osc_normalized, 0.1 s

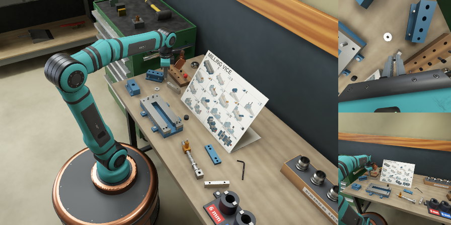R 472 142 914, 0 0 -100, 51 86 0, 9. Camera -142 -941 1842, 36 62 -70, 87 -50 1

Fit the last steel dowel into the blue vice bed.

[-0.083, -0.151, 0.008, 0.000, 0.000, 0.000, 1.00]
